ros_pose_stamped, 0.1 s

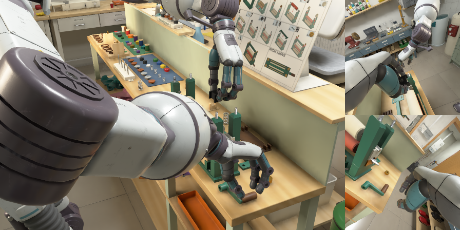R 495 -428 93, 16 -17 -97, 99 7 15, 25, tips 21 35 153, 30 80 155, 5 80 154. L 528 -213 265, -21 0 -98, -3 100 0, 28, tips 21 -34 152, 30 -82 154, 6 -83 154. Base. Camera 77 -1002 672, 32 82 -47, 92 -38 -4
right_pose: {position: {x: 0.4954, y: -0.4283, z: 0.0929}, orientation: {x: 0.681, y: 0.723, z: -0.007, w: 0.118}}
right_gripper: {position: 0.0246}
right_thumb: {thumb_x: 0.0214, thumb_y: 0.0353, thumb_z: 0.1531}
right_index: {index_x: 0.0297, index_y: 0.0803, index_z: 0.1546}
right_middle: {middle_x: 0.0055, middle_y: 0.0804, middle_z: 0.1543}
left_pose: {position: {x: 0.5283, y: -0.2125, z: 0.2654}, orientation: {x: 0.014, y: -0.994, z: -0.001, w: 0.107}}
left_gripper: {position: 0.0282}
left_thumb: {thumb_x: 0.0210, thumb_y: -0.0341, thumb_z: 0.1525}
left_index: {index_x: 0.0297, index_y: -0.0821, index_z: 0.1542}
left_middle: {middle_x: 0.0056, middle_y: -0.0834, middle_z: 0.1539}
base: {forward: 0.0000, left: 0.0000, turn_left: 0.000}

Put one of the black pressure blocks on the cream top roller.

right_pose: {position: {x: 0.4954, y: -0.4283, z: 0.0932}, orientation: {x: 0.681, y: 0.723, z: -0.006, w: 0.118}}
right_gripper: {position: 0.0250}
right_thumb: {thumb_x: 0.0221, thumb_y: 0.0348, thumb_z: 0.1535}
right_index: {index_x: 0.0301, index_y: 0.0803, index_z: 0.1539}
left_pose: {position: {x: 0.5311, y: -0.2481, z: 0.2454}, orientation: {x: 0.013, y: -0.995, z: 0.003, w: 0.103}}
left_gripper: {position: 0.0137}
left_thumb: {thumb_x: 0.0232, thumb_y: -0.0542, thumb_z: 0.1468}
left_index: {index_x: 0.0294, index_y: -0.0677, index_z: 0.1502}
left_middle: {middle_x: 0.0058, middle_y: -0.0771, middle_z: 0.1518}
base: {forward: 0.0000, left: -0.0001, turn_left: 0.000}
